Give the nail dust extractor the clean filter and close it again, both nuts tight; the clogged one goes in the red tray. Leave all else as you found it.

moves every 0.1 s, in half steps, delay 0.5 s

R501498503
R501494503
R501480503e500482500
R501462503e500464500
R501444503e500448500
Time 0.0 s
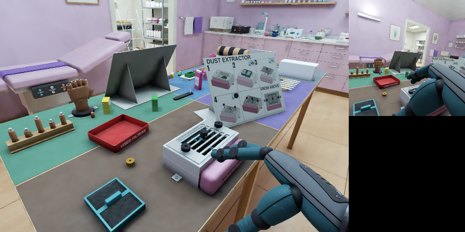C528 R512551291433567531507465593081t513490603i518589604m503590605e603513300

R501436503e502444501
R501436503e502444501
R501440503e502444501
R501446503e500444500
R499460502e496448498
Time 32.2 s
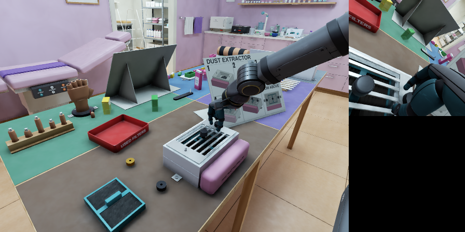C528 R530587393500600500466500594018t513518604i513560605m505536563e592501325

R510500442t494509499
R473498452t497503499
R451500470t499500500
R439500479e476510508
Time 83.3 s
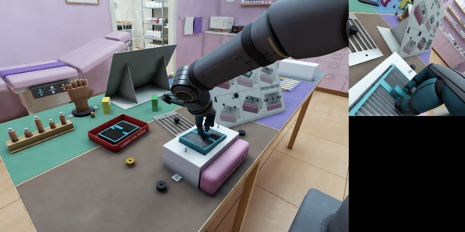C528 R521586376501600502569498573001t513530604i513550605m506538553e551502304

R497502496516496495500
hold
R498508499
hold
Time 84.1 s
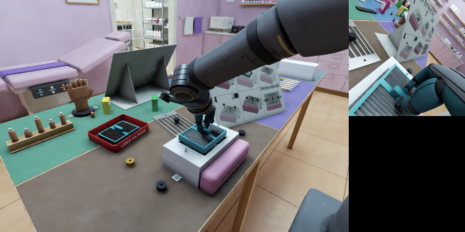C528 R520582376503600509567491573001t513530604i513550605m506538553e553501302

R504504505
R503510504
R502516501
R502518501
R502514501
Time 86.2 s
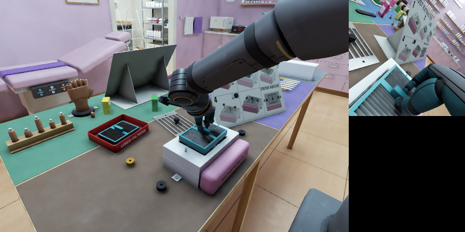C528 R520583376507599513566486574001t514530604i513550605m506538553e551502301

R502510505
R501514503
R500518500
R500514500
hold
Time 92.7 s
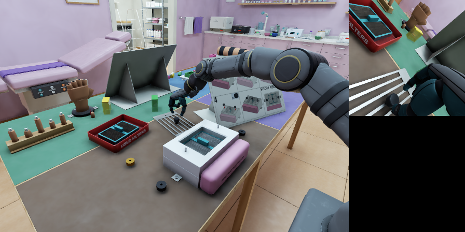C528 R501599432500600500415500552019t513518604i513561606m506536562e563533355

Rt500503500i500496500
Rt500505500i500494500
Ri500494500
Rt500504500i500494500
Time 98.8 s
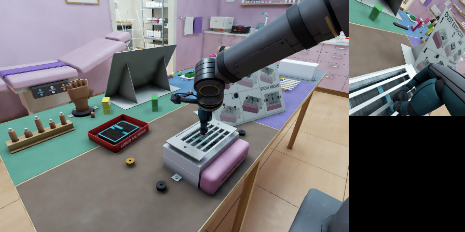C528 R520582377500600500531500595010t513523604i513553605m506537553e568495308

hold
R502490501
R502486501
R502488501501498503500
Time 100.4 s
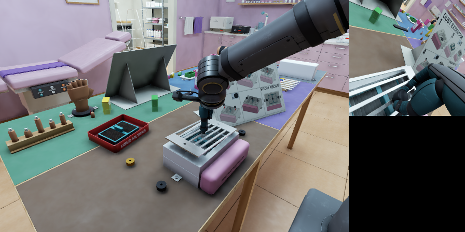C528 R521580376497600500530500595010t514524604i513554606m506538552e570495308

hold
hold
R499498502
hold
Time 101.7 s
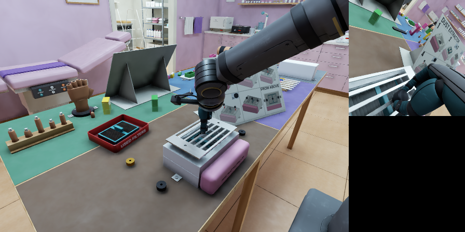C528 R521581376501600504528496596010t514524604i513554606m506538552e569495308

hold
R499496502
hold
hold
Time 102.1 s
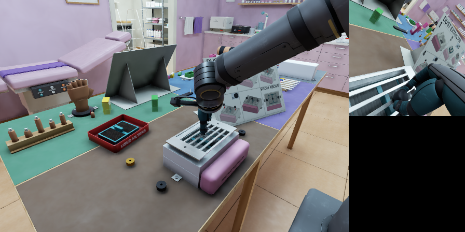C528 R520582376502600504528496596010t514524604i513554606m506538552e568495308

hold
R502492501
R502488501
hold
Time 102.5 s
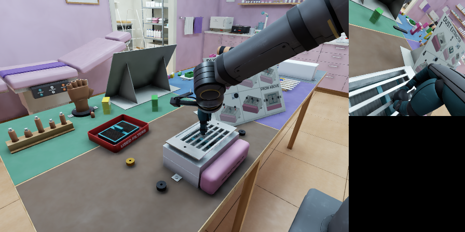C528 R520582376502600504528496596010t514524604i513554606m506538552e568495308

R503496499500498500500
hold
hold
hold
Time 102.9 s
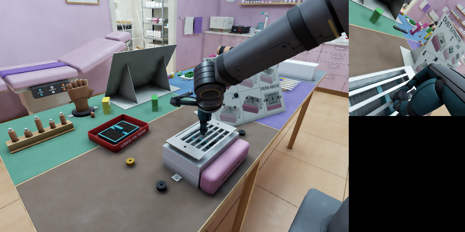C528 R520581376502600504528496596010t514524604i513554606m506538552e569495308

R499498502
hold
hold
hold
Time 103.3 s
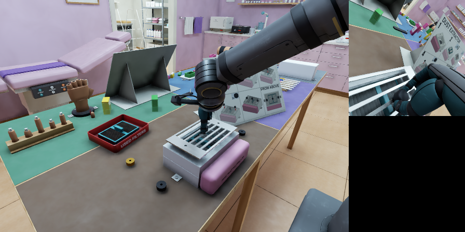C528 R521581376502600504527496596010t514524604i513554606m506538552e569495307

R499500502501500498500
R498502504
R498506504
R499510502501500498500
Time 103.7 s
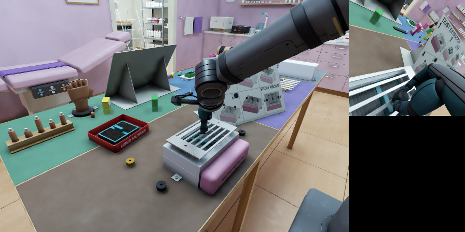C528 R521581376502600504527496596010t514524604i513554606m506538552e569495307

R502512501
R502512501
R500498500
hold
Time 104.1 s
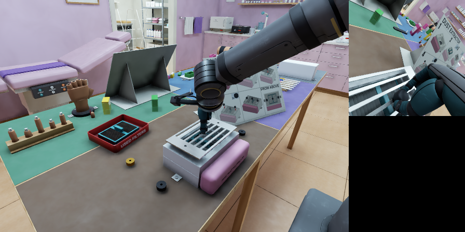C528 R520581376502600504527495596010t514524604i513554606m506538552e568495308

hold
hold
Rt500512497
R501500503
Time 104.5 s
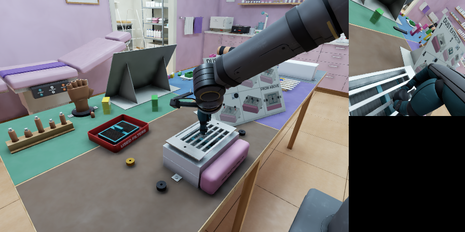C528 R520582376503600505527495596010t514524604i513554606m506538552e568495308

hold
R502494501
R502488501
hold
R502494501498500499500
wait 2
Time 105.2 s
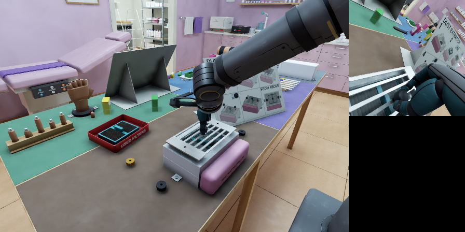C528 R520582376503600505527495596010t513524604i513554606m506538552e568495308

hold
hold
R500500500501502503500
R500500500502504505500
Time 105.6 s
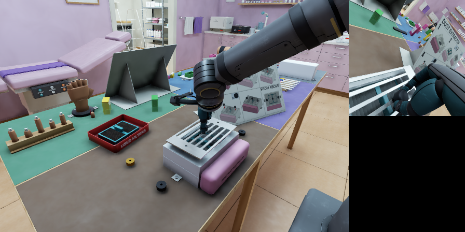C528 R521580376503600504527495596010t513524604i513554606m506538552e568495308

R503504499501504507500
R502506501
R502510501
R499510502
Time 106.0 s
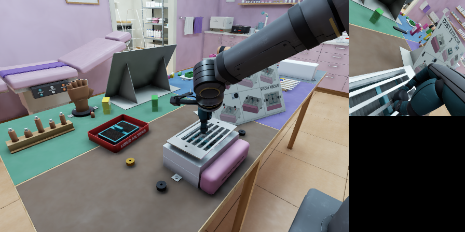C528 R521581376503600504528495596010t513524604i513554606m506538552e568495308

R500510500
R500498500
hold
hold
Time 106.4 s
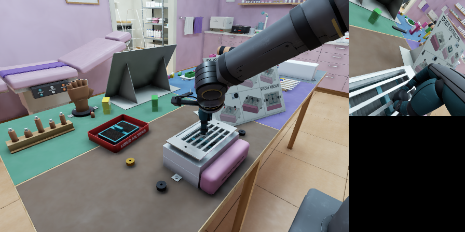C528 R521582376500600504529496596010t513524604i513554606m506538552e569495308

hold
hold
hold
R501492503
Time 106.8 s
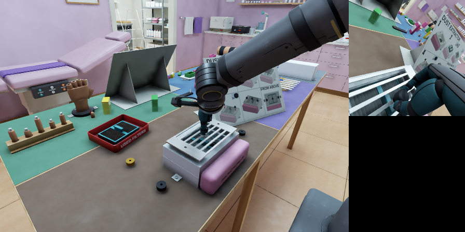C528 R521582376500600504529496595010t513524604i513554606m506538552e569495308

R501486503
R499488502
hold
R500500500
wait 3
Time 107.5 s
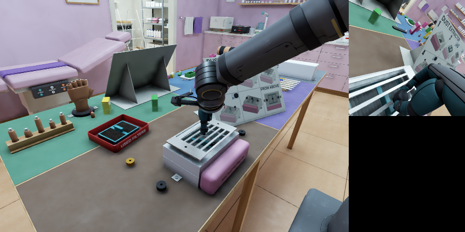C528 R521581376500600504529496595010t513524604i513554606m506538552e569495307

R499498502
R500498504500502500500
R499500506
hold
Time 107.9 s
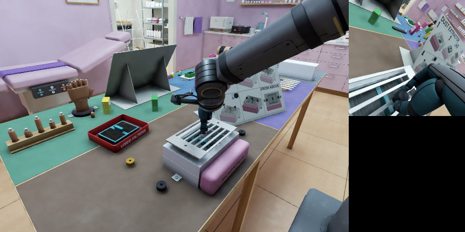C528 R521581376500600504529496596010t513524604i513554606m506538552e569495307

R501502503
R502504501
R502508501
R501512503
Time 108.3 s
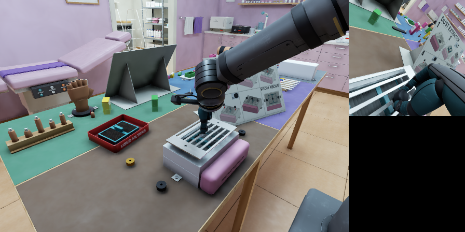C528 R520580376500600504530496595010t513524604i513554606m506538552e569495307

R499512502
R499512502
R500510500
R502510501
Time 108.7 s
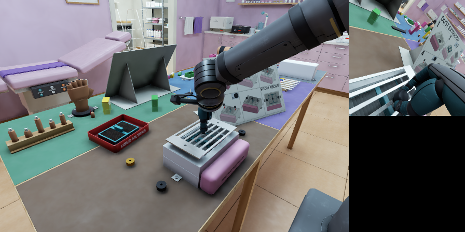C528 R520581377500600504530496595010t513524604i513554606m506538552e568495308

R502508501
hold
hold
Rt502512496
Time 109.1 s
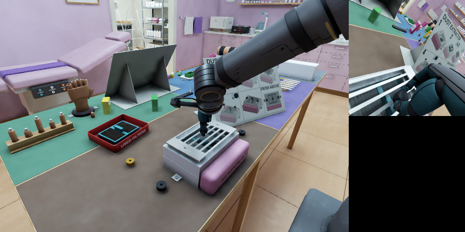C528 R520583377500600504530496595010t513524604i513554606m506538552e567496308

hold
hold
R499500502t501506499i501494499
Rt499500500i500499500
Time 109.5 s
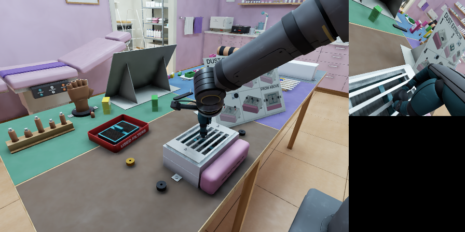C528 R521585377500600504530496595010t513524604i513554606m506538552e567496308

Rt500499500i500501500
Rt500499500i500502500
Rt500498500i500502500
Rt500497500i500503500
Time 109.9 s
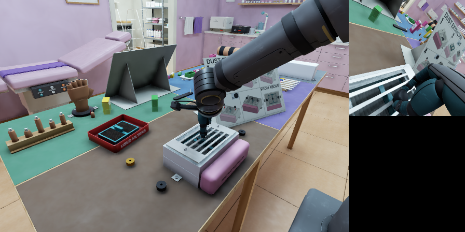C528 R521585377500600504530496595010t513524604i513554606m506538552e567496308

Rt500495500i500505499m500499504
Rt500497500m500499505
hold
Ri500501500m499500505
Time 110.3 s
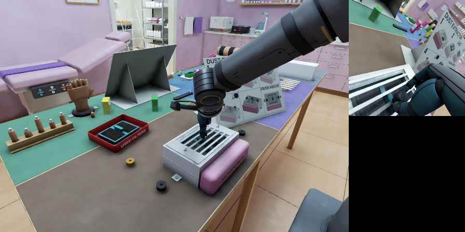C528 R520585377500600504530496595014t513521604i513557606m506538552e566496309

Rm499500505
hold
hold
R502482501m500500501
R499466497498498499500t500499500
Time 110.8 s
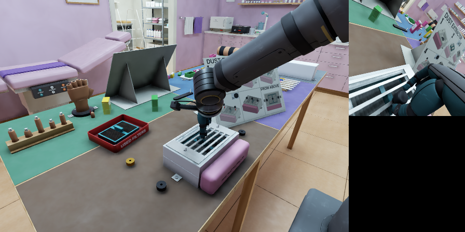C528 R520585377500600504530496595019t513518604i513561605m506537557e567496309

R489454487498484499500
R472456472498464499500
R447472445498444499500
R427488424498430499500
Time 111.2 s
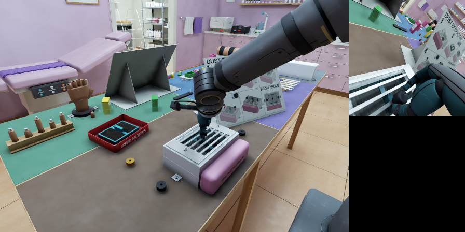C528 R520585377500600504530496595019t513518604i513562605m505537561e567496308

R411512406496424498500
R404528403496422498500
R406546403496424498500
R410560408496428500500
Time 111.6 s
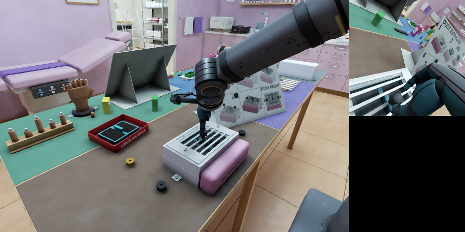C528 R518578374500600504519496598020t513517604i513562605m505537562e572494306

R425578420496432500500
R439590436497440501500
R459588458497454501500
R478576477497470501500
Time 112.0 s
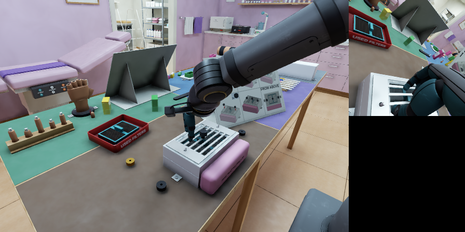C528 R503580359500600502477498597020t513517604i513562605m505537562e572494304

R493548492
hold
hold
hold
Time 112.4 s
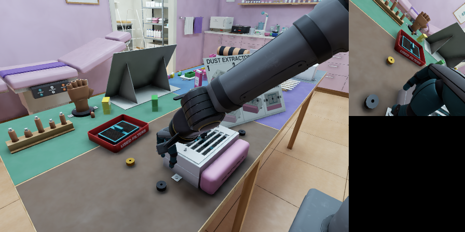C528 R491592346500600501442499582020t513517604i513562605m505537562e564496305

R501500503
hold
hold
R503516504
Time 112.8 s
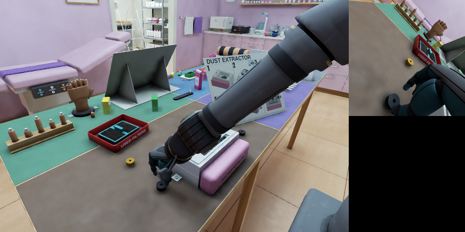C528 R489600344500600500435500576020t513517604i513562605m505537562e560498305

R503532504
R504542505500502500500
R503540504
R502526501
R502514501
hold
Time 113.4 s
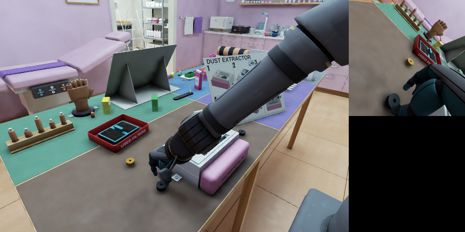C528 R489601344500600500435500576020t513517604i513562605m505537562e558498305

Rt500502500i500498500
Rt500505500i500496500
hold
Rt500504500i500496500
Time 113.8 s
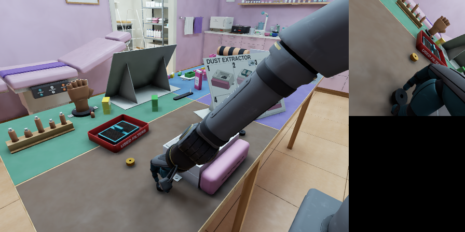C528 R490607345500600500436500576020t513517604i513562605m505537562e554500305

Rt500499500i499500500
Rt500503499i500496499
Rt501508498i501491498m500500498
Rt501512497i502488497m500500497
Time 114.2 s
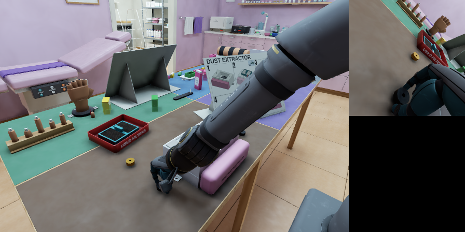C528 R490608345500600500436500576016t513520604i513560605m505537562e554501305

hold
Rm500500497
Rt500509498i500491498
Rt500505499i500495499m500500497
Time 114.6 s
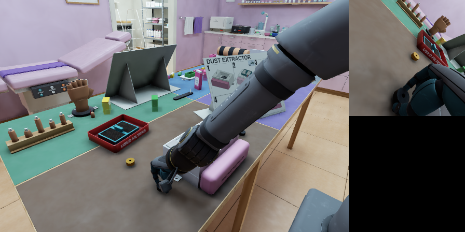C528 R490608345500600500436500576015t513520604i513558605m505537562e554501305

Rt500504499i500496499
Rm500500498
hold
R499496502
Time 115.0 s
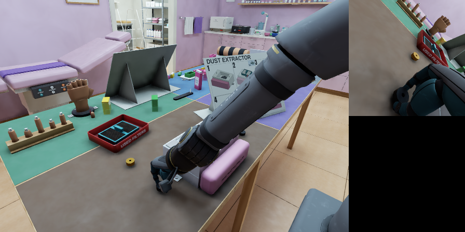C528 R490608345500600500436500576013t513522604i514557605m505537558e554501305

R500488500
R503464504500502500500
R507432508500506500500
R520398522500512500500
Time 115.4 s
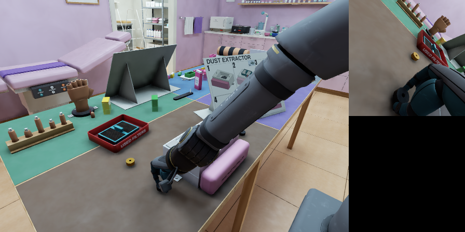C528 R490608345500600500436500576014t512521604i513558605m505537555e554501305

R539374538500518500500
R562376559498526499500
R582396577498534499500t501507499i501494499
R580440576498536499500t501508499i501493499m500501499
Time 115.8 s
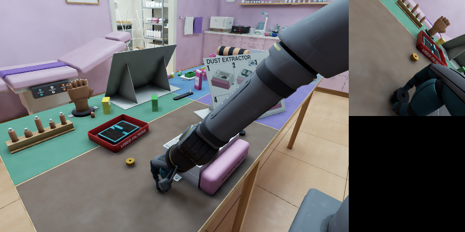C528 R490605345500600501436499577014t512521604i513558605m505537555e558499305

R562490559501530498500t501509498i501491498m500501498
R534522534501518498500t501510498i501490497
R514526516t501508499i501491498
Rt500504499i500495499
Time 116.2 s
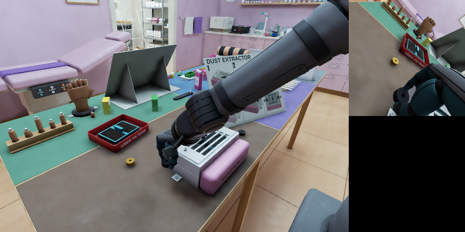C528 R496585351499600501445499583014t512521604i513557605m505537555e574493304

Ri500496499m500500501
Rm500499501
Rm500499502
hold
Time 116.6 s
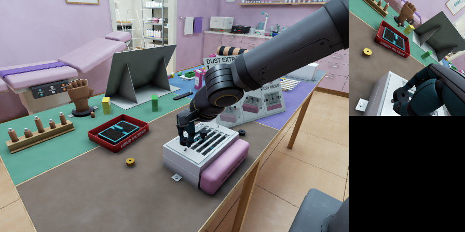C528 R506583360500600500459500591013t513522604i513557605m505538553e576493304

R499502502
R500504504
R500506504
R501508503
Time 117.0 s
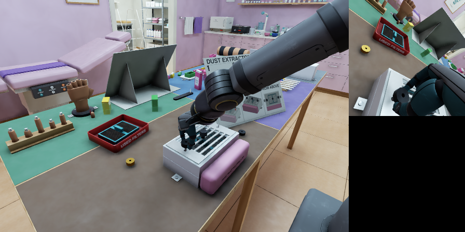C528 R506584361500600501459500591014t513521604i512558605m505537555e575493304

R499508502
R500508500
hold
hold
hold
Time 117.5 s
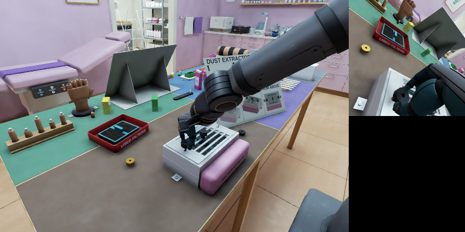C528 R506585361500600501459500591014t513521604i512558605m505537555e575493304

R501502503
R501504503t500503500i501497500
Rt500501500i500499500
R498502504t500499500i500501500
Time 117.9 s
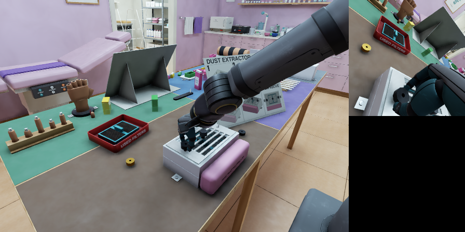C528 R506586361500600501459499591014t513521604i512558605m505537555e574493305

R493500514i499502500
R485500524
R469500520i500501500
R459500501
R475502466t502510499
